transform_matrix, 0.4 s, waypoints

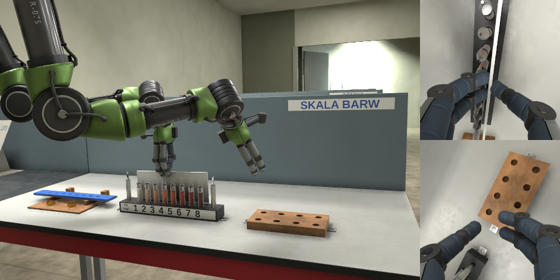R 596 -318 167, 49 -9 -87, -52 -83 -21, 21, tips 0 -20 145, 12 19 146, -12 19 147. L 509 -37 131, -5 -6 -100, 90 43 -7, 0, tips 0 8 145, 12 -7 146, -12 -8 147. Base. Camera -157 -962 363, 67 73 -12, 73 -68 -4
right matrix: 0.697 -0.523 0.490 0.596 -0.558 -0.825 -0.087 -0.318 0.450 -0.213 -0.867 0.167; gripper: 0.021; thumb: 0.000 -0.020 0.145; index: 0.012 0.019 0.146; middle: -0.012 0.019 0.147
left matrix: -0.432 0.900 -0.054 0.509 0.901 0.429 -0.059 -0.037 -0.030 -0.074 -0.997 0.131; gripper: 0.000; thumb: 0.000 0.008 0.145; index: 0.012 -0.007 0.146; middle: -0.012 -0.008 0.147
base: 0.000 0.000 0.000

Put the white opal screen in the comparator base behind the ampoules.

right matrix: 0.694 -0.531 0.486 0.596 -0.558 -0.823 -0.103 -0.318 0.455 -0.200 -0.868 0.167; gripper: 0.022
left matrix: -0.432 0.900 -0.053 0.509 0.901 0.429 -0.058 -0.036 -0.030 -0.073 -0.997 0.124; thumb: 0.000 -0.006 0.139; index: 0.012 0.005 0.140; middle: -0.012 0.004 0.141
base: -0.001 0.000 0.000
